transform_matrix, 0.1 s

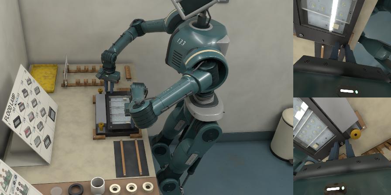R 417 -203 67, 0 0 -100, 89 -45 1, 20. L 298 91 66, 1 0 -100, -100 -6 -1, 20. Base. Camera 461 1297 1124, -14 -80 -59, -99 12 7
right matrix: 0.452 0.892 0.004 0.417 0.892 -0.452 -0.004 -0.203 -0.002 0.006 -1.000 0.067; gripper: 0.020
left matrix: 0.058 -0.998 0.005 0.298 -0.998 -0.058 0.003 0.091 -0.003 -0.005 -1.000 0.066; gripper: 0.020
base: 0.000 0.000 0.000

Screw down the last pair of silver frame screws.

right matrix: 0.452 0.892 0.005 0.417 0.892 -0.452 -0.004 -0.202 -0.001 0.006 -1.000 0.065
left matrix: 0.058 -0.998 0.006 0.298 -0.998 -0.058 0.002 0.091 -0.002 -0.006 -1.000 0.064
